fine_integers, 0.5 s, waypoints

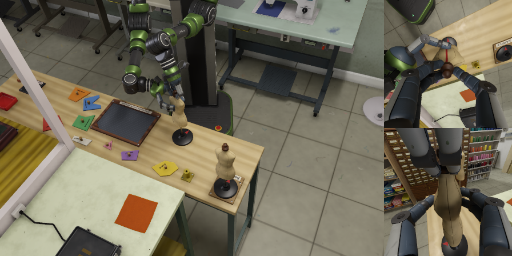R 688 -25 240, 65 75 -17, 76 -66 0, 43, tips 0 -32 145, 12 28 146, -12 28 146. L 693 -25 305, -2 0 -100, 79 62 -2, 14, tips 0 17 144, 12 -16 146, -12 -13 145. Base. Camera 1709 183 1338, -62 -10 -78, -5 100 -8
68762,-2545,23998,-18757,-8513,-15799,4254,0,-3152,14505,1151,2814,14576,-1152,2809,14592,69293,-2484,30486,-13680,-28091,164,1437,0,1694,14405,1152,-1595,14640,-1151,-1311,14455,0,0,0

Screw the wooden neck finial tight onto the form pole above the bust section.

68769,-2517,23880,-18765,-8509,-15797,2781,0,336,13205,1152,-31,13495,-1151,177,13688,69418,-2371,30698,-23237,-21079,-22,1560,0,1866,14417,1152,-1779,14641,-1151,-1475,14467,-6,-12,-2
